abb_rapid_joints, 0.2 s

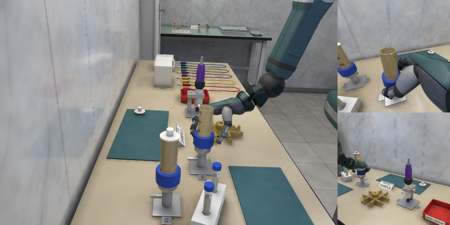R joints -17 28 135 -38 59, 552 187 111, 31 63 -71, 90 -44 0, 65, tips 15 10 124, 22 90 125, 5 90 126. Torso joints 588. Base. Camera 591 935 514, 9 -91 -41, -99 -12 4
MoveAbsJ [-16.9,27.6,134.7,-37.9,58.8], vmax, fine, tool0;
g_MoveTo 64.7;
Set_thumb [15.2,10.2,124.1];
Set_index [21.6,89.8,125.2];
Set_middle [4.6,89.9,125.7];
Set_torso [588.1];
Set_base [0.0,0.0,0.0];

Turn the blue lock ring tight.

MoveAbsJ [-15.9,26.3,137.7,-39.7,58.8], vmax, fine, tool0;
g_MoveTo 62.8;
Set_thumb [15.3,8.2,124.0];
Set_index [21.1,85.7,125.2];
Set_middle [3.7,85.6,124.8];
Set_base [-0.1,0.0,0.0];
